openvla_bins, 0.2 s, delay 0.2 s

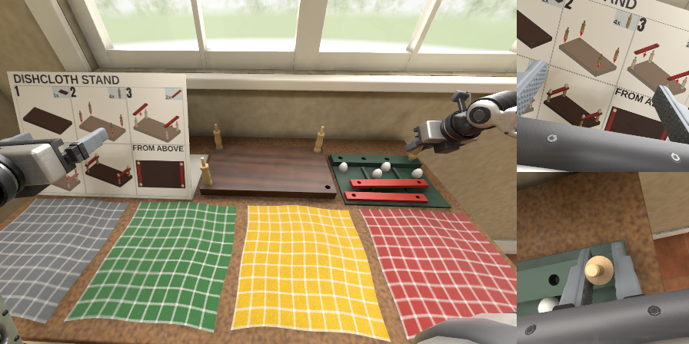R 461 -72 593, 2 22 97, 100 3 -3, 20. L -337 -59 349, -13 -50 86, 99 -9 10, 110. Base. Head -18 42. Camera 406, 0 -74 -67

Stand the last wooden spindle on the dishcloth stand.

128 123 123 128 128 128 0 128 128 128 128 128 128 255 128 128 128 128 128
